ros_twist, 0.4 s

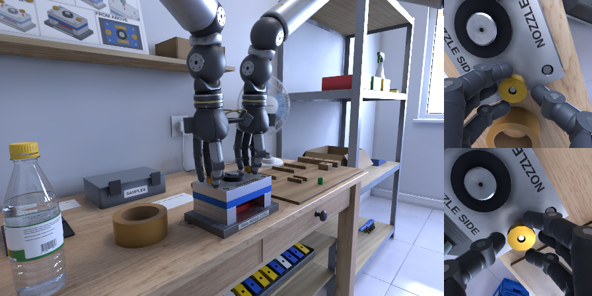R 508 -9 874, 5 2 -100, 86 -50 3, 34, tips 0 -22 144, 23 13 144, 0 29 147, -23 14 144. L 508 124 873, 5 -9 -99, -86 50 -9, 35, tips 0 23 144, 23 -14 144, 0 -30 147, -23 -14 144. Base. Camera 116 492 1017, 69 -70 -15, -71 -70 -2

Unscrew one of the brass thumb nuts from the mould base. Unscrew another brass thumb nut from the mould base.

right_twist: {linear: {x: 0.003, y: -0.002, z: 0.003}, angular: {x: -0.02, y: 0.03, z: -0.24}}
right_gripper: {position: 0.037}
right_thumb: {thumb_x: 0.000, thumb_y: 0.003, thumb_z: 0.003}
right_index: {index_x: 0.000, index_y: 0.010, index_z: 0.004}
right_middle: {middle_x: 0.000, middle_y: -0.007, middle_z: 0.000}
right_ring: {ring_x: 0.000, ring_y: 0.011, ring_z: 0.003}
left_twist: {linear: {x: 0.004, y: -0.001, z: 0.003}, angular: {x: 0.02, y: 0.00, z: -0.26}}
left_gripper: {position: 0.037}
left_thumb: {thumb_x: 0.000, thumb_y: -0.004, thumb_z: 0.003}
left_index: {index_x: 0.000, index_y: -0.007, index_z: 0.003}
left_middle: {middle_x: 0.000, middle_y: 0.015, middle_z: 0.000}
left_ring: {ring_x: 0.000, ring_y: -0.005, ring_z: 0.001}
cmd_vel: {linear: {x: 0.000, y: 0.000}, angular: {z: 0.000}}
